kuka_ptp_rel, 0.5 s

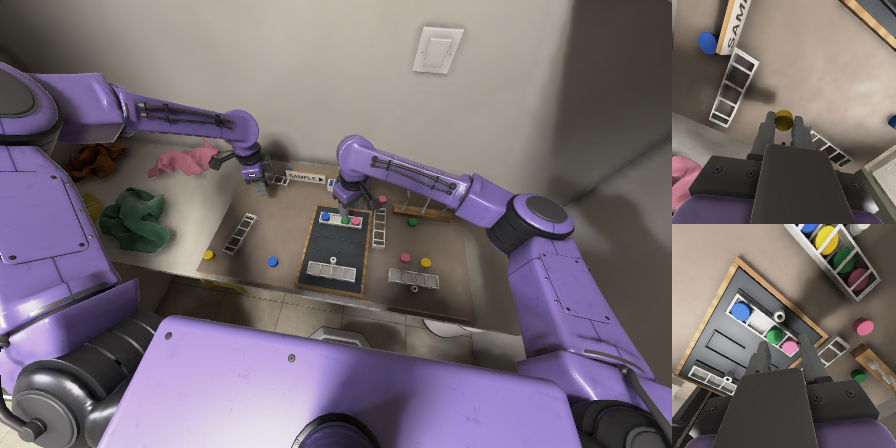R joints 81 12 92 83 -65 -108 56, 498 25 82, 1 0 -100, 76 -65 1, 42. L joints 132 33 20 95 -33 -60 -30, 533 302 90, 0 0 -100, -95 -32 0, 26. Torso joints 779. Base. Head 9 59. Camera 117 10 629, 51 8 -86, 15 -99 0

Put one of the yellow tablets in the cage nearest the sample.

R: PTP_REL {A1 1.28, A2 20.02, A3 -1.70, A4 10.25, A5 0.79, A6 3.17, A7 20.53}
L: PTP_REL {A1 -0.96, A2 -13.80, A3 6.66, A4 4.02, A5 2.48, A6 4.71, A7 12.56}
L: GRIP(22.8)
SET_torso({t1 2.3})
